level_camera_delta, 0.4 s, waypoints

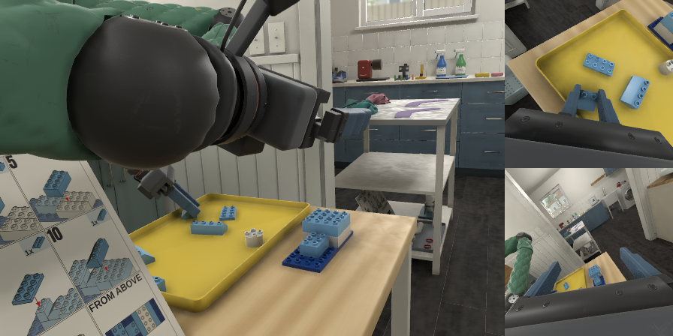R 49 38 424, 55 12 83, 76 33 -55, 110. L -146 287 846, 63 77 10, 16 0 -99, 31. Base. Camera 314, -2 24 97, 100 7 0

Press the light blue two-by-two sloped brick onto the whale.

R500500500500500500500 L514502493500500500491 B500500500
